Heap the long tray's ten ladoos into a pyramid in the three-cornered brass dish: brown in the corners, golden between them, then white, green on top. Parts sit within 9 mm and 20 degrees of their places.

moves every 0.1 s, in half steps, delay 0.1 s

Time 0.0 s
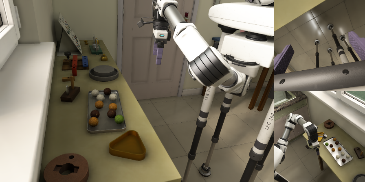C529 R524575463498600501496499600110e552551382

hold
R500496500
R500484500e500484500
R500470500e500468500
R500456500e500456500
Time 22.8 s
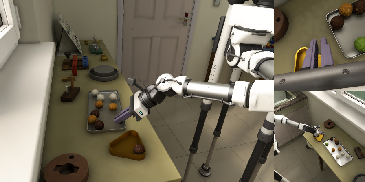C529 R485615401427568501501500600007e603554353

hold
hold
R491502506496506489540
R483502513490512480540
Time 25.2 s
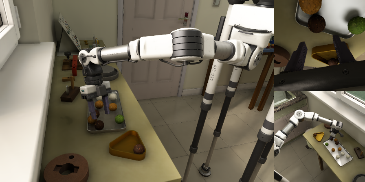C529 R469621414525591467571506570052e532541396

R486516511487516475500
R488514510490512480500
R493510507494506489500
hold
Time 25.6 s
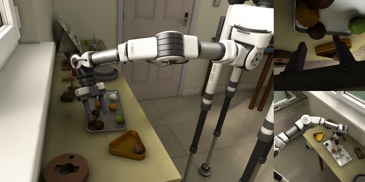C529 R466624416534584458577500563052e526545406

hold
hold
R498512500500500500497
R498524500500500500496
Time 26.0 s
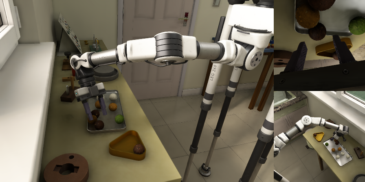C529 R466625416534584458578500563052e525547408

R498534500
R498536500
R498532502500500500497
R500522502
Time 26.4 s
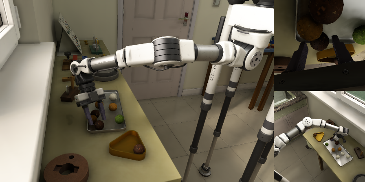C529 R466632416535584458577500563045e524551409

R500510500500500500497
R500506498
R500502500500500500497
hold
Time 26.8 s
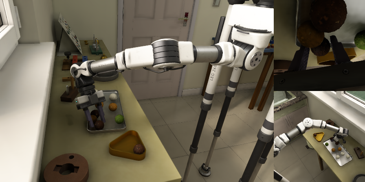C529 R466633416535584458577500563040e524552409

R500500500500500500497
hold
R500500500502500502500
R500494502509500508500
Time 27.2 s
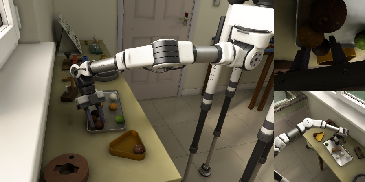C529 R466633416534584458577500563038e524552409

R500490502516498513500
R500488500520498520500
R502490500524498523500
R504490503528496526500
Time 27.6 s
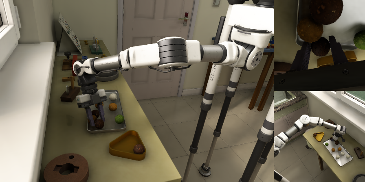C529 R466632417525591468577501564038e528549402

R504490503528496526500
R502492502528498526500
R504494503526498523500
R504494503526496523500
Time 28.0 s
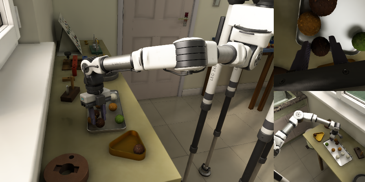C529 R466630417508599487575503566038e538545387

R504494503528496524500
R505496503528498526500
R505496503528498526500
R505496503528496526500
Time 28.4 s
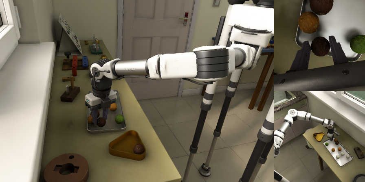C529 R467629418490599506574503568038e549545375

R506498501528496524500
R505498503526498523500
R504498503526498525500
R505498503528498526500
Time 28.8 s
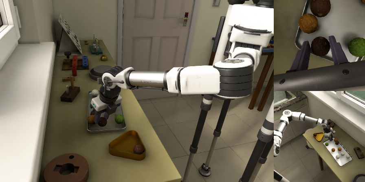C529 R468628418470592527571503570038e565553363

R506502501528496526500
R506502501526496525500
R506502501526498525500
R506504501528498524500
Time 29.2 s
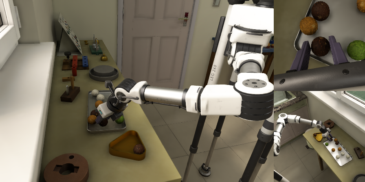C529 R470628419456580541569502572038e575562359

R504506501526498523500
R502506500521498518500
R502508500514498513514
hold
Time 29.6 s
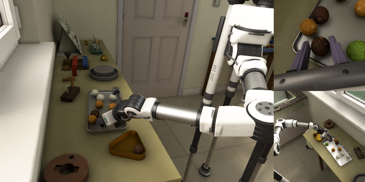C529 R470629419444565552568500573038e587576357

hold
hold
hold
hold
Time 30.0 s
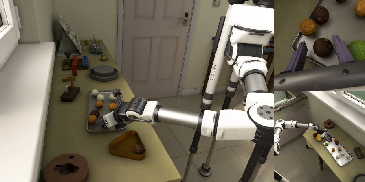C529 R470630419443563553568500573052e588579357

hold
hold
hold
hold
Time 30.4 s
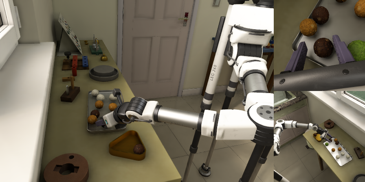C529 R470630419443563553568500573052e588579357

R500500500498500500503
R500500500490500490500
R502500502482500478500
R502498502477500473500
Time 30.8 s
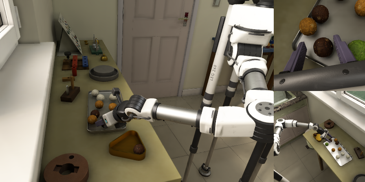C529 R471630419448570548568500573055e584572357

R500498502475500473500
R500500502473500470500
R500500502473500470500
R502500502475500473500
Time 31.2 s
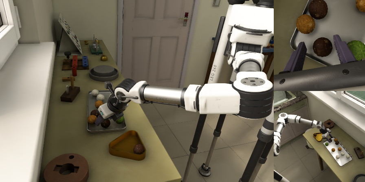C529 R471630419464587534568500573055e571557360

R502500500475500473500
R502500500475500473500
R500500500475500473500
R500500500475498471500
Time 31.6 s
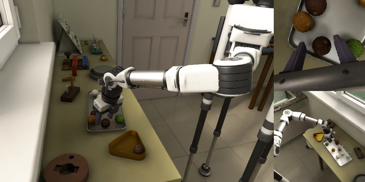C529 R471630419482597517568500574055e558548368

R500500502473500470500
R500500502473500472500
R500500500475500473500
R502500500475500473500
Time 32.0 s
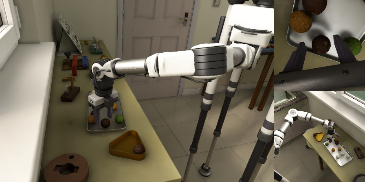C529 R471630420500600500567500574055e548545376

R502500500475500473500
R502500500473500472500
R502500500473500470500
R502500500475500471500
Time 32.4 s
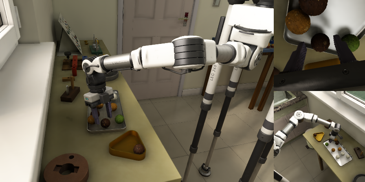C529 R471630420523595480567500574055e534544392

R502500498475500473500
R502500498475500473500
R502498500476500475500
R500498500485500485500
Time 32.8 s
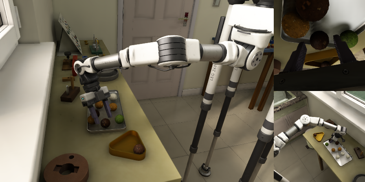C529 R472630419539586466567500574055e527548403

hold
hold
R500500500500500500500
hold
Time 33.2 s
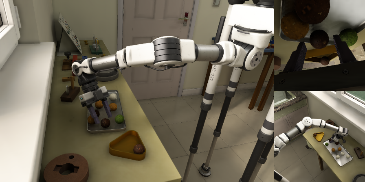C529 R472630419543582462567500574055e525550408

R500502502500500500497
R498510502500500500496
R497516504
R497518504
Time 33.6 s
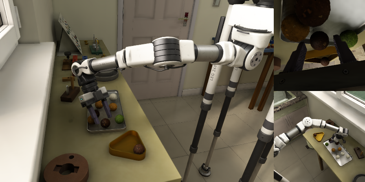C529 R471631420543582462567500574051e524551409

R498516502500500500497
R500510500
R500504500500500500497
hold
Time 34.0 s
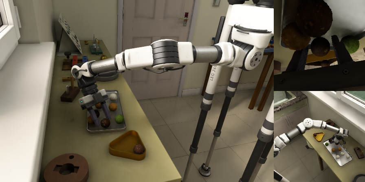C529 R471633420543582462567500574045e524553409

R500500500500500500497
hold
R500500500500500500497
hold
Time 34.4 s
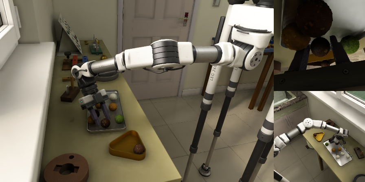C529 R471634420543582462567500574039e524553409

R500500500500500500497
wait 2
R500486498
R501470496500500502500
R504458491502494511500
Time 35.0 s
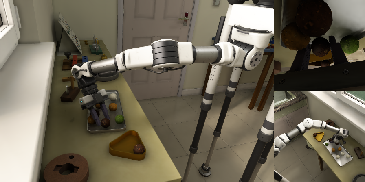C529 R471633420543582462567500574037e524552409

R507456487506490520500
R510460482509486528500
R510466480510484531500e550442434
R511474478510484533500
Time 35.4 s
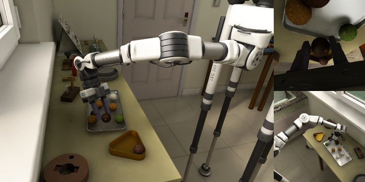C529 R472624417534588467562505578037e530543400

R511478476510484533500
R511484476510484533500
R511486476510482533500
R512490478510484531500e565484441
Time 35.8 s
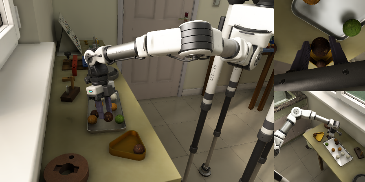C529 R475619412513597478548514586037e545532384

R513490476510484533500e568504436
R513492476510484533500
R511494474510484533500
R513494476510484533500
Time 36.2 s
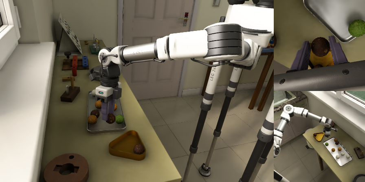C529 R477617408495599484536517592037e556531374

R513496476510484533500e570510455
R513498476510484531500e570528453
R513500476510484531500e572534455
R513500476508484532500
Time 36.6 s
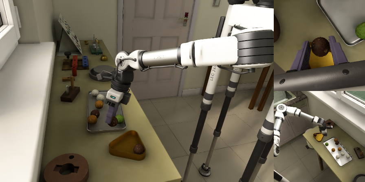C529 R480616402473596489521516596037e570533365

R515500474508484532500
R515502474510484533500
R516504473510484533500
R518506473510484533500
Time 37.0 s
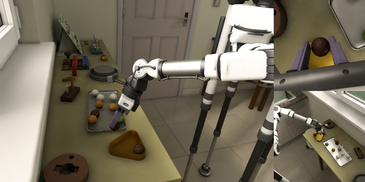C529 R483616397453588491506513599037e585538358

R518506473510484533500
R518508471510484533500
R518512469508484532500
R518512473507488526500e566572495
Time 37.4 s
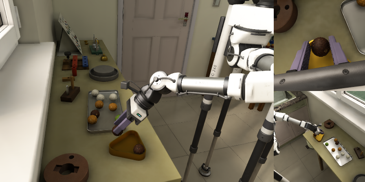C529 R487618391433573491491504599037e605554353

R514512478505490517500
R507508485502494509500
R503504495
hold
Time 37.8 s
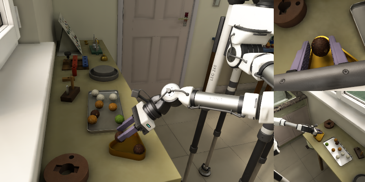C529 R489620387426566488484500599037e612562353

hold
R492504498
R486510497
R482522497
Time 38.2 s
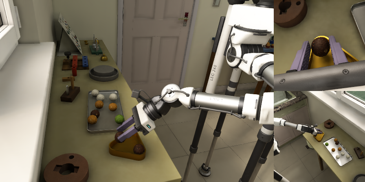C529 R489620387426566488484500599037e611562353

R482530497
R488532498e487522502
R496530499e491518502
R500520502
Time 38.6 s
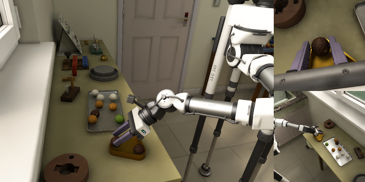C529 R485626386426566488484500599037e608567353

R500514500500502502507
hold
R500502500500500500500
hold
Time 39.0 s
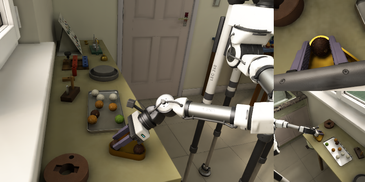C529 R485629386425565489485500599044e608569353

hold
hold
R498486502
R495472507500502500500
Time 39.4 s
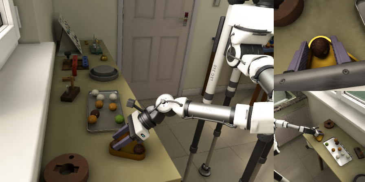C529 R485629386425566489485500599044e608568353

R487462524498510500500
R478460538498522500511
R475468546500530498500
R475478546500534498500e463432503
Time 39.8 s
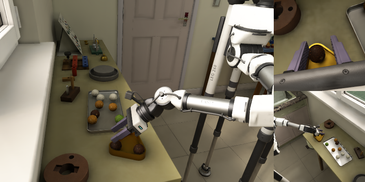C529 R483622391425566494492501600044e605563353

R475486544500536500500e460424506
R475490542500538500500e455424511
R478494540500538498500
R480498539500536498500
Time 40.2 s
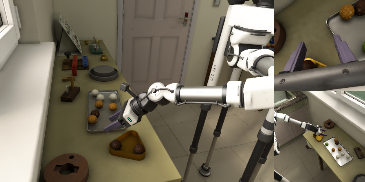C529 R477619401427566516521501598055e594544355

R483498535498532500500
R487506534500528498500
R485500526500524498500
R482490517500520502500e419396578
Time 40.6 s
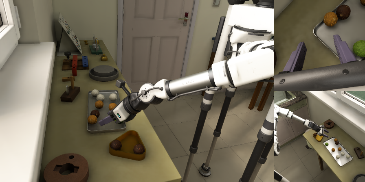C529 R474619408432567530541500591055e584529361

R485488515498518502500e460460539
R495504517500518498500
R490502518500518498500
R484502527500524500500e462492525
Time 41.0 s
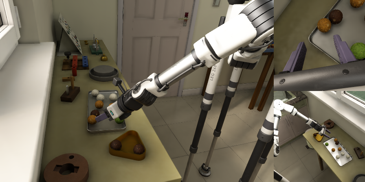C529 R471618411437567539553501585055e571515372

R483502535498532500500e458500526
R482506537498536498500e451504529
R478506538500536498500e449508531
R477508542500536500500e448516528
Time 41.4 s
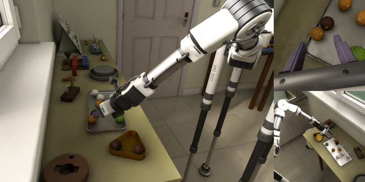C529 R467619419449568552572501569055e559515380

R477510544500536500500e447520530
R477512546498536498500e447524532
R474514548498536498500
R478514540500526500500
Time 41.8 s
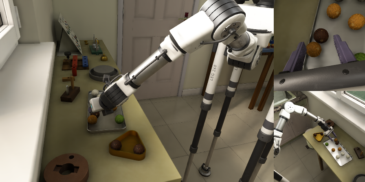C529 R463621427463569562586500551055e551519385

R484512529500514500500
R491506515500506500500
hold
R500500500
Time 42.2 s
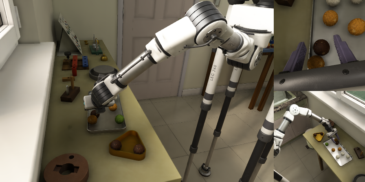C529 R460623434472569567592500539055e544523389

hold
R500500500500500500497
R498506502
R497516505
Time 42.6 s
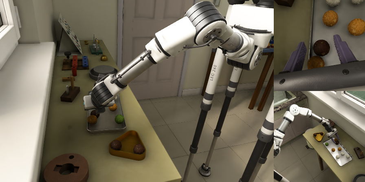C529 R460623434472569567592500539055e544524389

R497526505
R499530504
R500526502500500500497
R500518502
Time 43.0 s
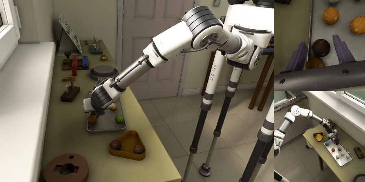C529 R459628435472569567592500539052e543527389

R500510500500500500497
hold
R500500498500500500497
R500500500
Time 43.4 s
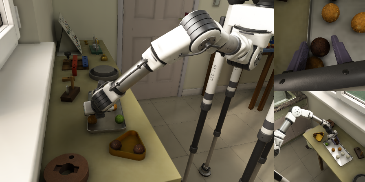C529 R459630435472569567592500539043e542528388

R500500500500500500497
hold
R500500500500500500497
hold
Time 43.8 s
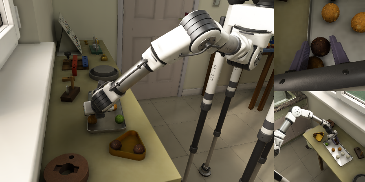C529 R459630435472569567592500539039e542529389

R500498500
R502488500500500500497
R505472497500498500500
R515454487500490500500
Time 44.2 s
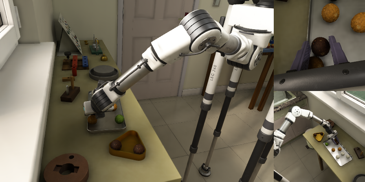C529 R459629435472569567592500539037e542528389

R529444477500480500500
R541450467500470500500
R546464464500464500500e580456457
R546478462500462500500e587480442
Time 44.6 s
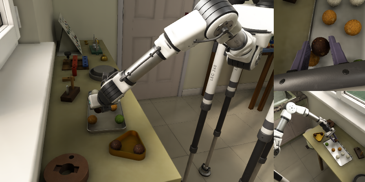C529 R466618429461569561585500553037e556515383

R546484464502464500500e585492443
R545490466502464500500e579496452
R543494466500464500500
R541498465500462500500
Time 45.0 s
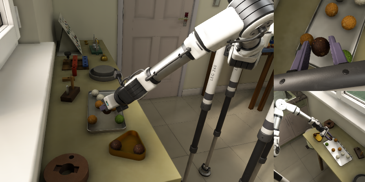C529 R475615422446569549567500574037e572513373

R541500465500462500500
R543504466500464500500
R544506464500464500500e581552449
R546508464502464500500e593576441
